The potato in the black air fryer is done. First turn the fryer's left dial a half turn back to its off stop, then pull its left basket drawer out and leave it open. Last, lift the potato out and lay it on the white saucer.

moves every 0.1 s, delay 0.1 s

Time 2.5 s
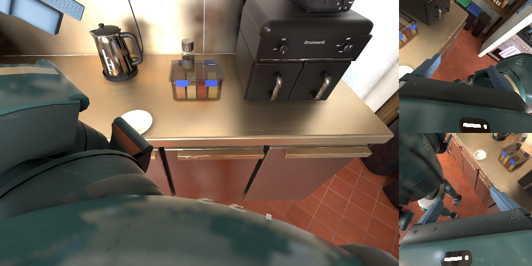C549 R565521268430564531531487594110e622537199 L462518311578560514532480408110e386550286

hold
R500502500 L500502500
R500509500e500509500 L500509500e500509500
R500517500e500517500 L500517500e500517500
R500524500e500523499 L500524500e500524499
R500527500e500525498 L500527500e500527497
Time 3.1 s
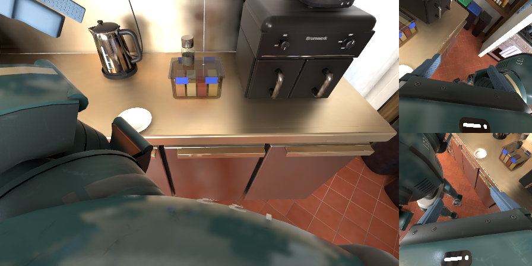C549 R565522268430564532531487594110e622538198 L462519311578561514532480408110e386551286

R500526500e500525499 L500526500e500526497
R500522500e500522500 L500522500e500521500
R500522500e500522500 L500522500e500522500
R500520500e500521500 L500520500e500520501
R500518500e500519501 L500518500e500519501
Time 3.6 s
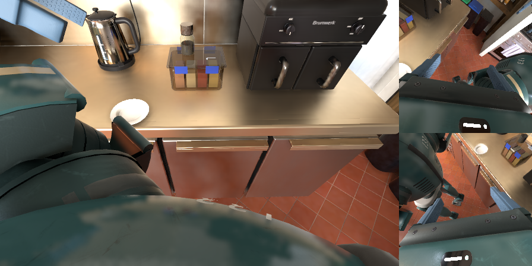C549 R565523268430564532531487594110e623539198 L462520311578560514532480408110e386552285

R500514500e500515502 L500514500e500514503
Re500510502 Le499508504
hold
hold
hold
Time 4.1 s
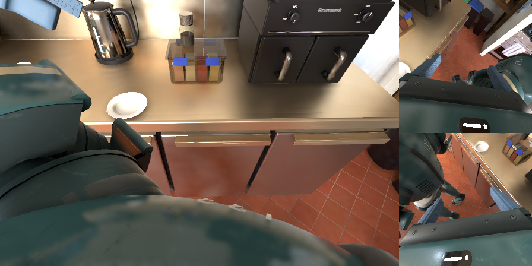C549 R565521268430564532531487594110e622537199 L462517311578560514532480408110e386549287

hold
L504502503502501502460
L510505506504502505460
L519508511507504510460
L526510517511506514460
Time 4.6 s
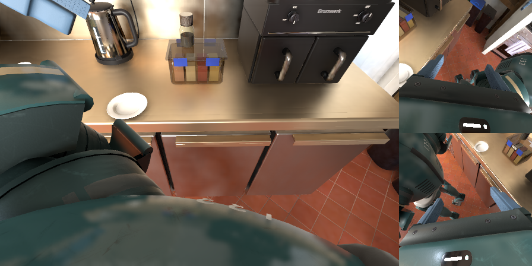C549 R565521268430564532531487594110e623537199 L467519314574565515531487406088e386546291

L533512522514508518464
L536513524515508520500
L533512522514507518500
L527509518512506514500
L523507516510506512500e558501569
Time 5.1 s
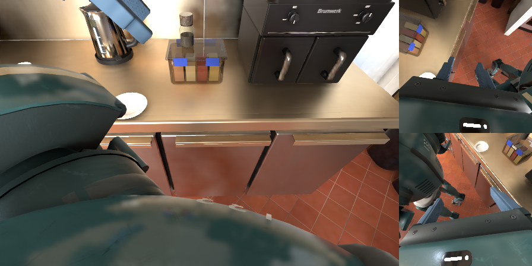C549 R565521268430564532531487594110e622537199 L483525325553581524517518403052e401533323

L524507517510506513500e565503561
L527508518511506514500e559495544
L529508518513506515500e544485527
L531508520513507517500e534476516
L532509522514507518500e531473511
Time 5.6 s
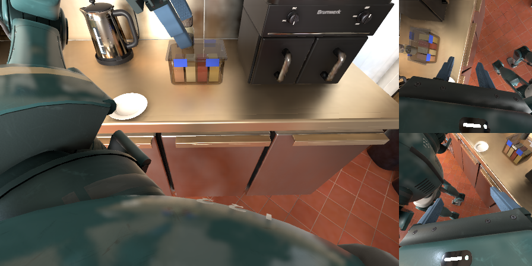C549 R565521268430564532531487594110e623537199 L497530334534587536498538408052e427528344

L535510524515508519500e533472509
L538510526515509520500e538472507
L540510527516510521500e540474506
L541510528516510521500e543474502
L542510528516510521500e541472498
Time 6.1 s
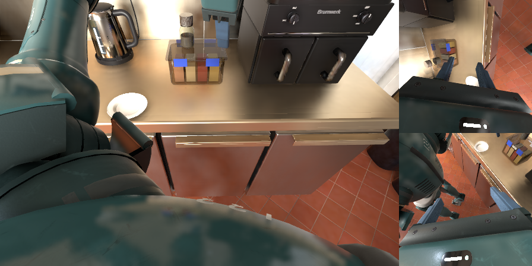C549 R565521268430564531531487594110e622537199 L517536348509582556467556424052e448514348

L542509528516509521500e542468492
L542509528516510521500e543466487
L542509528516510521500e545467482
L542509527516510521500e548469478
L542508528516509521500e551479477
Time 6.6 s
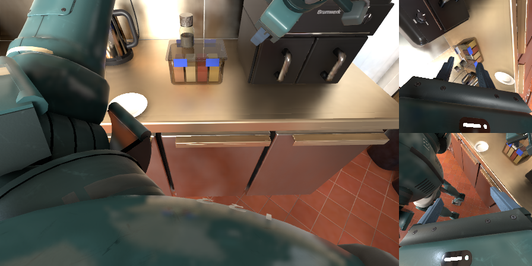C549 R565521268430564531531487594110e623537199 L539540362491562578434554449052e472497341

L543507528516510521500e551493481
L544508528516510521500e550505485
L544509528516510521500e548515489
L543508527515510521500e544520489
L539508529515510522500
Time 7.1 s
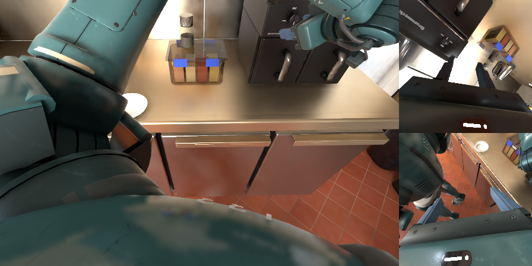C549 R565522268430564532531487594110e622537199 L561544377487532594409534475052e498500333

L532505533516510522500
L523503536515509520500e517524501
L513501536513508518500e506521507
L505501531510507515500e500514508
L501500522507505510500e497507506
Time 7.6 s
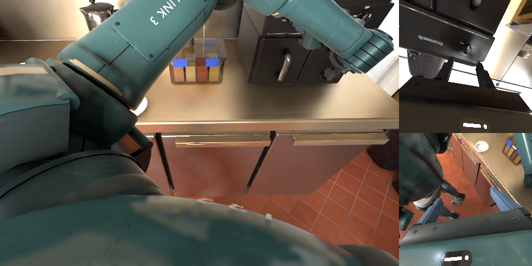C549 R565521268430564532531487594110e622537199 L572544393495503600400505495052e507510332

L499501513504503506500e496506506
hold
hold
L500500501
hold
hold
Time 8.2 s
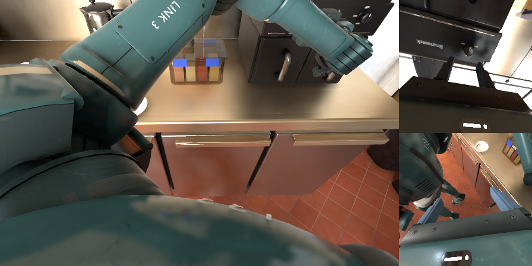C549 R565521268430564532531487594110e622537199 L572544396497500600400500497052e506511333

hold
L499502502
L499504506
L498507511
L497509514
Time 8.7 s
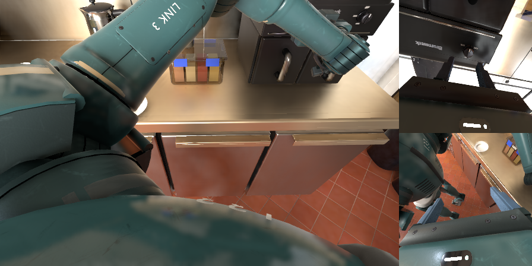C549 R565521268430564532531487594110e622537199 L571546399497500600400500497052e506513334

L497510517
L498507518500499500500
L500504517
L500501513e498508504
L500500509e496507505
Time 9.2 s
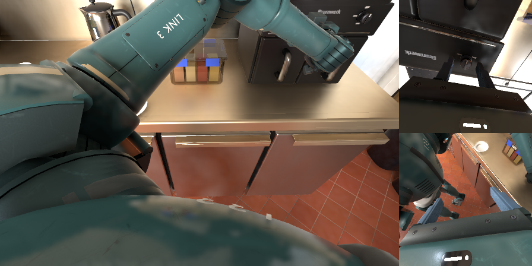C549 R565521268430564532531487594110e622537199 L571549407496500600400500496052e506517335

L500501506e495506504
L500500503
hold
hold
hold
L500500500500500500494
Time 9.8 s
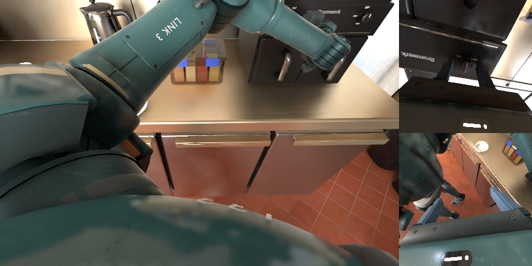C549 R565521268430564532531487594110e623537199 L570549409496500600400500496052e505519337

hold
hold
L500500500500500500494
hold
L500500500500500500494
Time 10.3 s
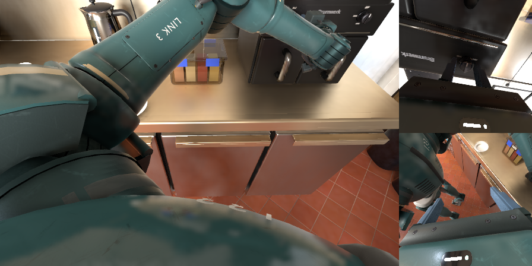C549 R565521268430564532531487594110e622537199 L570549409496500600400500496040e505519337

hold
L500500500500500500494
hold
L501500500500501500494
hold
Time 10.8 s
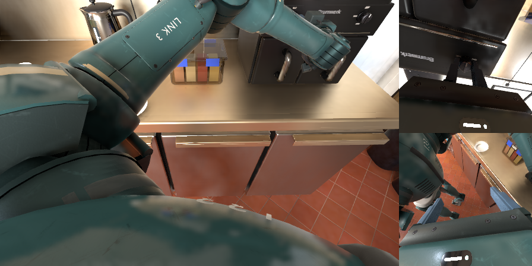C549 R565521268430564532531487594110e623537199 L570549409496500600400500496027e505519337

L502500500
L502500500500500499500
L502500500500500494500
L502500500500500487500
L502500500501501475500
L502500500501501464500
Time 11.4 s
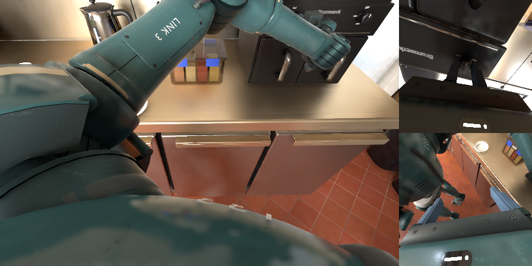C549 R565521268430564532531487594110e623537199 L570549409496500600402519496027e504520338

L502500500501501454500
L502500500501501447500
L502500499502501444500
L502500499502501443500e496510505
L502500499502501444500e498506503
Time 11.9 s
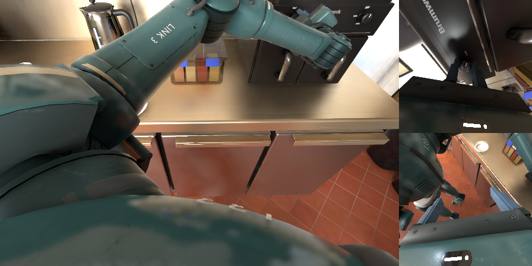C549 R565521268430564532531487594110e623537199 L570549409496500600455589498027e502525341

L501500499502501444500e501501501
L501500499502500444500e501498499
L501501499502500445500e501501500
L501501499502500445500e501501500
L501501499502500444500e501499499
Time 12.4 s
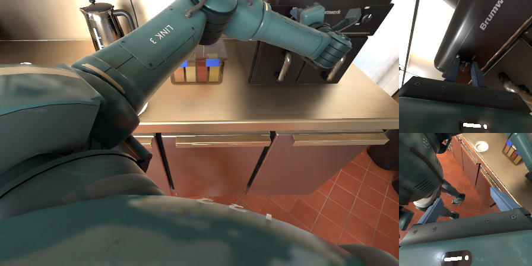C549 R565522268430564532531487594110e623537199 L570549409496501600551586501027e502525341

L501501499502500444500e502502500
L501502499502500445500e501502500
L502502499502500450500
L502502499501499458500e503501498
L502502499500500469500
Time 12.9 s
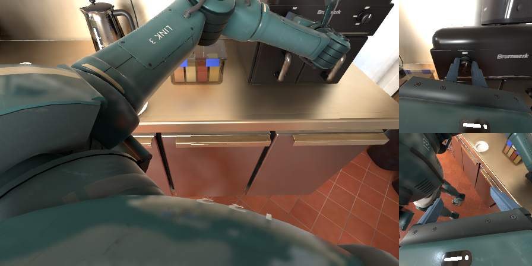C549 R565521268430564532531487594110e623537199 L570548409496500600599511504027e501526341

L502502499500500480500
L502502499500500490500
hold
hold
L502502499500500500529
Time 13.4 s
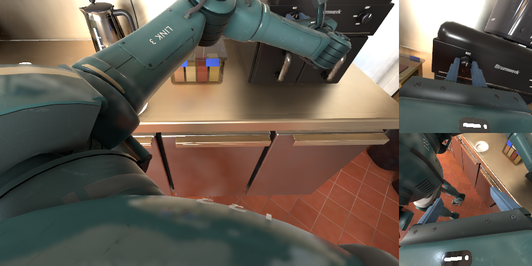C549 R565521268430564532531487594110e623537199 L570548409496500600600493504027e501526341

L501501498
L499499496500500500500e500494499
L498499491e498494500
L500504483498500500500e500495499
L502510478495500501500e501497499
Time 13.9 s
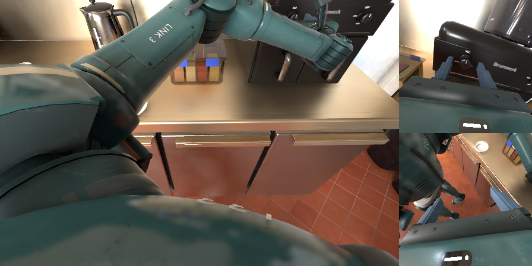C549 R565521268430564532531487594110e623537199 L570549405496501600600493504056e501524341

L504518475490500501500e501500499
L505528474484500501500
L507539476479501502500
L508544480477501502500
L507546486476501502500
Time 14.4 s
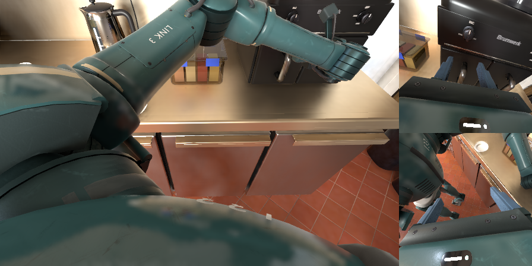C549 R565521268430564532531487594110e622537199 L573565392497530595600497504056e502527341

L506541494478501502500
L504535507482501502500
L502530517486500501500
L500523524491500500500
L500519526
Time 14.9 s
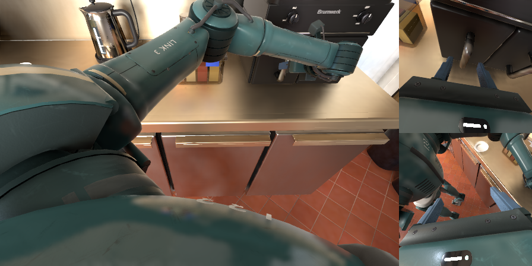C549 R565521268430564532531487594110e622537199 L575583397497556583600500504056e504535340

L500515523498501500500
L500512518
L500508512500500500500
L500505508
hold
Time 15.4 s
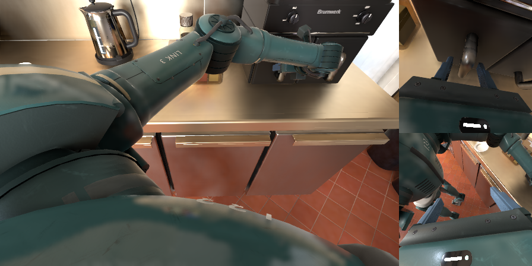C549 R565521268430564532531487594110e622537199 L575588405497558582600500504056e506540339

hold
hold
L499500500500500500460
L498500500500500500460
L498500500500500500460
